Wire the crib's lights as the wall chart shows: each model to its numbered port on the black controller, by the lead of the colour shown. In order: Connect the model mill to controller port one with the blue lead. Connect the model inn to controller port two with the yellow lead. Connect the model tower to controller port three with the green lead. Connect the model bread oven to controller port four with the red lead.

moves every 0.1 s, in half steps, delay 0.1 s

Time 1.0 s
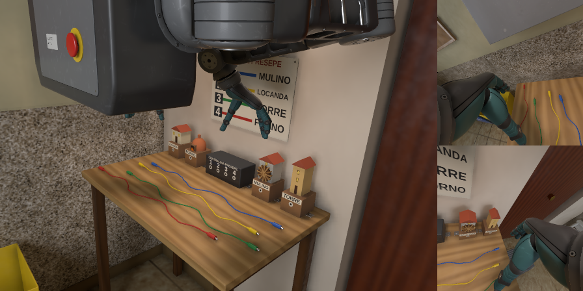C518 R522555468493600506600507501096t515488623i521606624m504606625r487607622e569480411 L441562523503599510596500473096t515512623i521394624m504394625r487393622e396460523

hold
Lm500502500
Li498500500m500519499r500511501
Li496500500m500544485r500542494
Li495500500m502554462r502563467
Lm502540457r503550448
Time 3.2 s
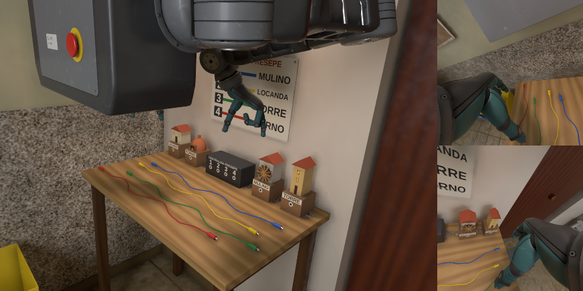C518 R524556468492600506600508502060t515495624i515598625m506543574r490540566e570480411 L441563524505599510597498476061t515505624i515402625m506457574r490460566e396460522

R578538501502482510500t500511493i500486487 L515540514490466470500t500489493i500514487
R588544499503482513500t500513484i500487483 L516546517490460466500t500487486i500513484
R590546498504482511500t501510485i501490489e543508423 L515546519488460465500t501489485i501510489
R591548496504480509500t501510489i501490495e534508428 L515544519488460465500t501489489i501510495e446552482
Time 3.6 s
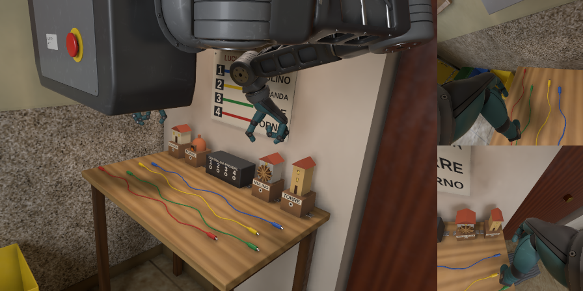C518 R541565468484598506598515514032t516513613i516578610m506543574r490540566e578483398 L445572527524597506597476503034t516488614i516422610m506457574r490460566e387468521

R589550496506480510500t501511496i501491499e529512429 L513544518488458465500t501488495i501509499
R588552490506482510500t501507499i501495500e523518431 L513546515488458467500t501493498e451552478
R586552489507482508500t500504500i500496500e518518437 L513544513488460465500i500505500e463540479
R587554488508480506500t500499500i500497500e513520442 L513542515488460465500i500503500e466534479
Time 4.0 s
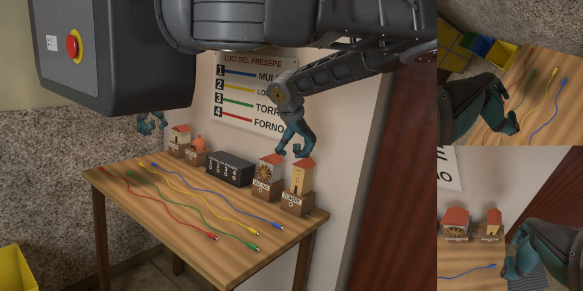C518 R560576467476597506593521529017t517524607i517569608m506543574r490540566e585485382 L450581530546588509582454535017t517477607i517432608m506457574r490460566e377480517

R584556484508480506500t500499500e511522447 L511542514488460465500e469534478
R582558479508482506500t500503500i500499500e506522452 L510540512490458466500t500497500e470536476
R581558478511482505500e505522458 L510538512490458466500e471536474
R576560473512482504500t500502499i500498499e502524461 L507536508490460466500t500497499i501504498r500500499e470538471
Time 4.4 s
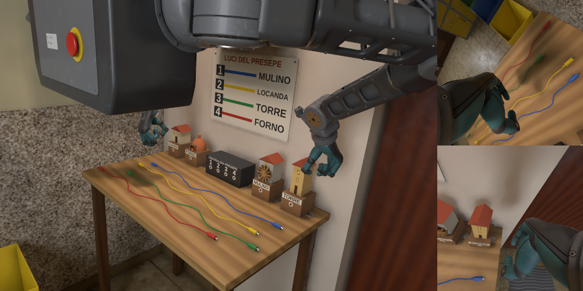C518 R578588463470595508587524544015t517525607i517566608m506543574r490540566e587490371 L453590534563575519552441562015t517475606i517434608m506457574r490460566e370486513

R576562469513482502500t500505498i501494498m500500498r500501498e501526467 L505534507490460466500t500499500i500501500r500500501e468542466
R573564465513484500500t500501499i500498499m500501500r500500499e499528470 L504532504491458464500t500497499i500503499m500500499r500500499e465550458
R568566462517484497500t501505499i501496499m500500498r500500498e496530476 L501532503493456465500t500499501i499498501m500500501r500500501e460560446
R562568457518484496500t500499501i499503501m500500502r500500501e496534478 L499532497494456468500i500498500m500500501e461568436
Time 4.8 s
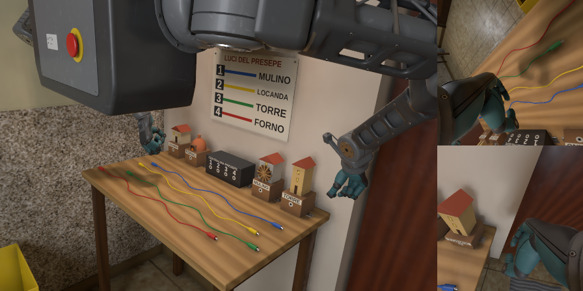C518 R594602457467594513580520557010t517529605i518563607m506543573r490540565e587495364 L455596536572559536513437577011t517472606i518436607m506457573r490460566e364495506

R557570453519484494500 L501528494494456468500
R551572452520484492500 L504526493492456467500
R544574448519486489500 L506528492491456469500
R530570450519488485500 L509526491494460472500
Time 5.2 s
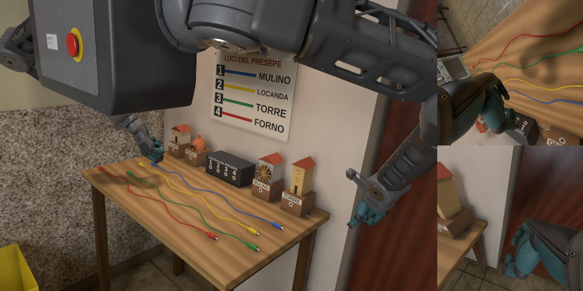C518 R606618447470593522572507569011t517528606i517566608m506543575r490540566e585504359 L455602536569545557472444578012t517472607i518434608m506457574r490460567e356511491

R517564453516492481500 L509520491495462475500
R509558455514494480500 L508518493496464478500
R501546462511496479500 L510516494496468480500
R493534470506500479500 L514512494496470482500
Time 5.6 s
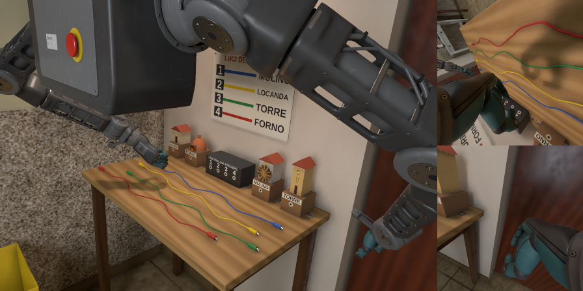C518 R609630438478593529567493573012t517528606i517566608m506543575r490540566e577524348 L457606535559537572445454569012t517472607i518434608m506457574r490460567e355525475

R488530474503502477500 L513512493495472484500
R480526477501504476500 L517512493496470482500
R477518475496506476500 L521512495496466482500
R476510472491508473500 L524510492494462481500
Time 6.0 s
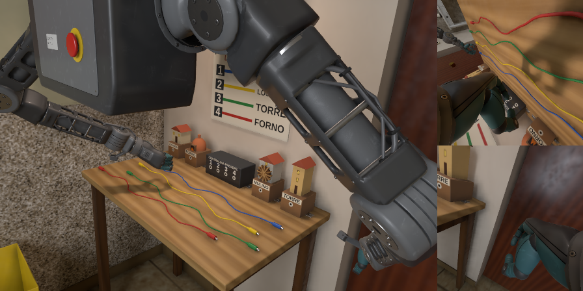C518 R606638431496595531565479573012t517528606i517566608m506543575r490540566e562539337 L460608535544533584422467553012t517472607i518434608m506457574r490460567e359535463

R467496481487512473500 L530508495492456480500
R458484486482514473500e396550475 L535504497490452479500
R458470490479516476500e411536482 L542498501487450480500
R460460495478516478500 L545494505485450481500
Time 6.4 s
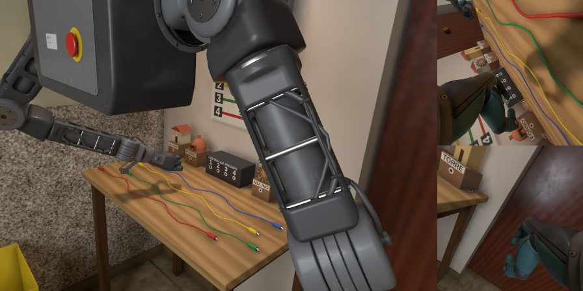C518 R599636425517597519567475570012t517528606i517566608m506543575r490540566e541552329 L466610534518535592405483525012t517472607i518434608m506457574r490460567e366544454

R461454498474514480500 L546490512482452482500
R462448496472514484500 L544484515479452483500
R464438496471514486500 L545478522477452484500
R464432496470514487500 L544472529474454485500
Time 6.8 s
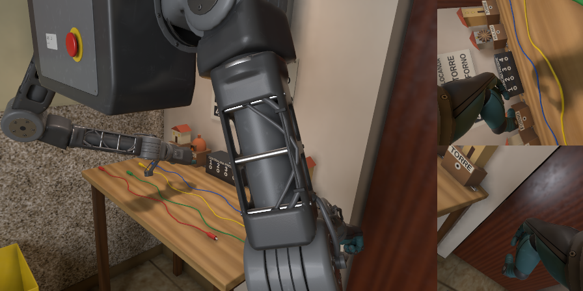C518 R591626423531595497571479567012t517528606i517566608m506543575r490540566e528556327 L475608537490548587401497490012t517472607i518434608m506457574r490460567e377552455

R467428495469514491500 L541466534471456486500
R473424491466512492500 L537462538470458485500
R479418489465512494500 L533460546466460483500
R481418488468512497500e513508529 L526460547465464485500
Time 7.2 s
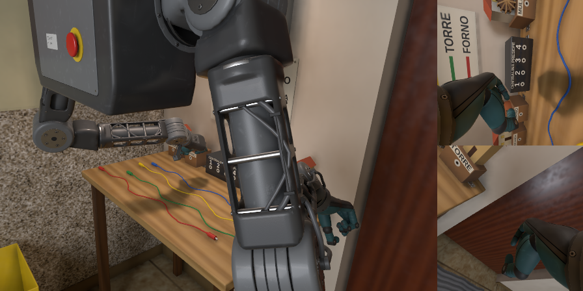C518 R585609419536589471576490564012t517528606i517566608m506543575r490540566e524558330 L482601544471568568409502459012t517472607i518434608m506457574r490460567e393560459

R485432490474508498500 L519466538472472488500
R489452490480506499500 L514476525480480490500
R492476494 L506488510489490495500
R497492501 L501496503
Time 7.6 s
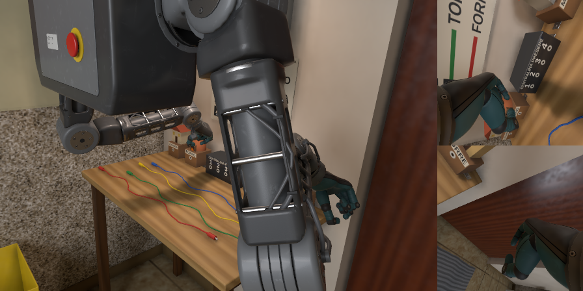C518 R582595416535582455580499560012t517528606i517566608m506543575r490540566e526559334 L486595550467582547418500442012t517472607i518434608m506457574r490460567e406562465

R501500503499500502500
hold
R500500500
B500502501
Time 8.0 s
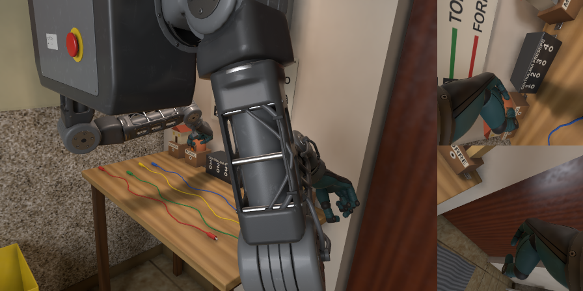C518 R582595417534582454580500560012t517528606i517566608m506543575r490540566e526559335 L486595550467582547418500442012t517472607i518434608m506457574r490460567e407563465

B500511510
B500525525
B500540539
B501549547
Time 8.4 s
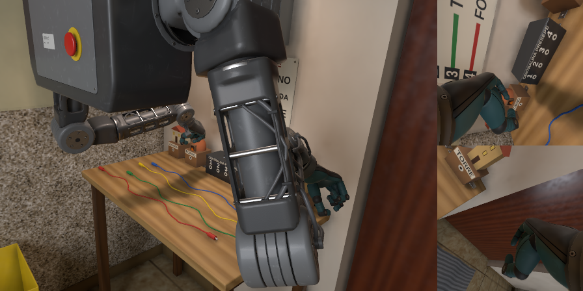C518 R577595427536582456577500564012t517528606i517566608m506543575r490540566e525559341 L475595556465582545421500438012t517472607i518434608m506457574r490460567e401563467

B503550548
B505543541
B504530529
B502513513
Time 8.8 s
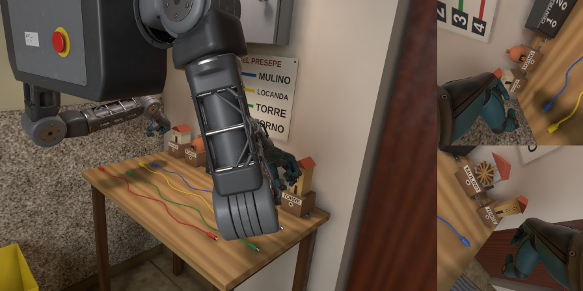C518 R557595459542582461568500573012t517528606i517566608m506543575r490540566e518559366 L438595573459582540430500428012t517472607i518434608m506457574r490460567e378563474

hold
hold
hold
hold
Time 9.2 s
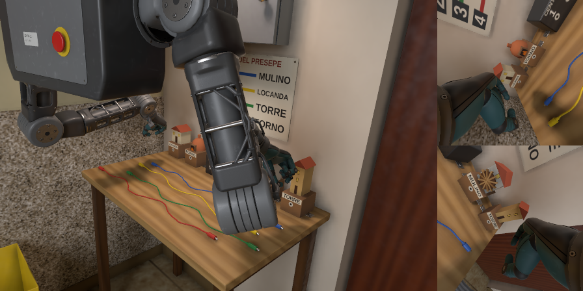C518 R556595461542582461567500574012t517528606i517566608m506543575r490540566e517559370 L437595573459582539431500428012t517472607i518434608m506457574r490460567e375563475

hold
hold
hold
hold
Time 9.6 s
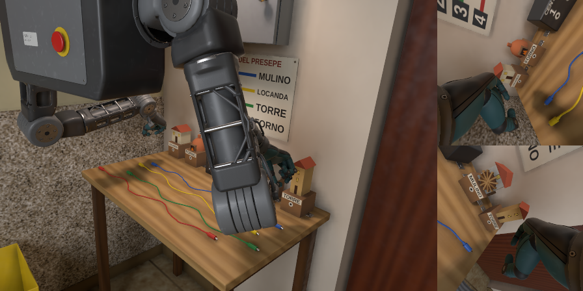C518 R556595461542582462567500574012t517528606i517566608m506543575r490540566e517559370 L436595574458582540431500428012t517472607i518434608m506457574r490460567e375563475

hold
R500508500e500508500 L500508500e500508500
R500522500e500522500 L500522500e500522500
R500536500e500536500 L500536500e500536500
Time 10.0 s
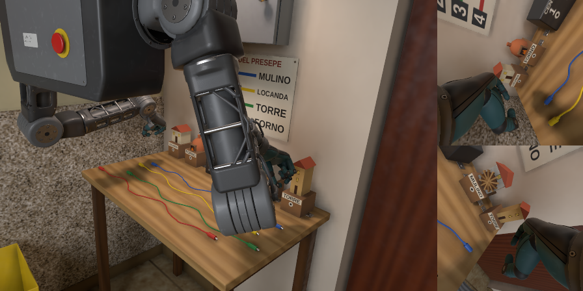C518 R556597461542582462567500574012t517528606i517566608m506543575r490540566e517560370 L436597574458582540431500428012t517472607i518434608m506457574r490460567e375563475

R500546500e498542499 L500548500e501542498
R500552500e498542499 L500552500e501542498
R500546500e500540500 L500546500e500540500
R500542500e500540500 L500542500e500540500
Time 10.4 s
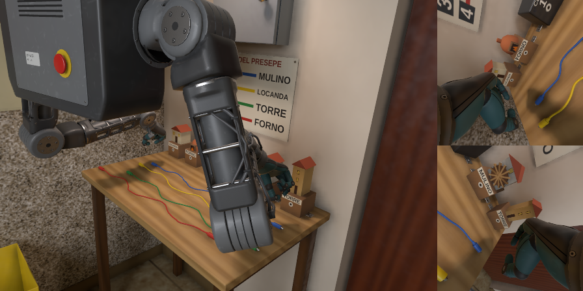C518 R556607461542582462567500574012t517528606i517566608m506543575r490540566e516568370 L436607574458582539431500428012t517472607i518434608m506457574r490460567e375572475

R500540500e500540500 L500540500e500540500
R500538500e500540500 L500538500e500540500
R500538500e500540500 L500538500e500540500
R500534500e500540500 L500534500e499540502
